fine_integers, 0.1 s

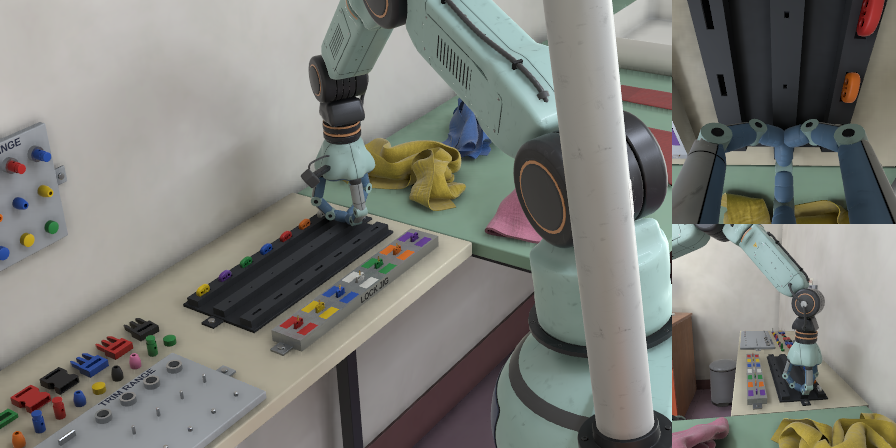R 420 -441 16, 0 0 -100, 69 -72 0, 0, tips 0 -8 132, 6 4 132, -5 3 132. Base. Camera -176 1067 855, 34 -82 -46, -94 -34 -7
41999,-44140,1618,29110,11699,5,0,0,-764,13190,595,417,13217,-519,304,13171,0,0,0

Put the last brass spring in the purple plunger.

42003,-44239,2118,29110,11700,5,31,0,99,12576,-501,-409,12300,372,-206,12456,-6,-3,0
